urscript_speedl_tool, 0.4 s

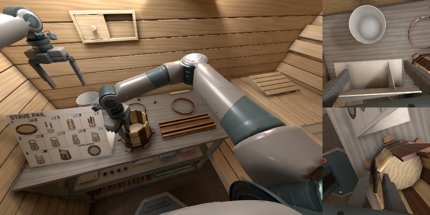R -186 510 306, 1 100 0, 28 0 96, 30. L -483 310 485, 0 100 0, 97 0 24, 128. Base. Camera 1508, 0 71 71, 100 0 0

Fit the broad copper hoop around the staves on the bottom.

speedl(in_tool([-0.002, 0.009, -0.099, 0.00, 0.00, 0.00]), a=5) # right
rq_move(196) # right
speedl(in_tool([0.000, 0.000, 0.000, 0.00, 0.00, 0.00]), a=5) # left
rq_move(0) # left
set_base([0.000, 0.000, 0.000])
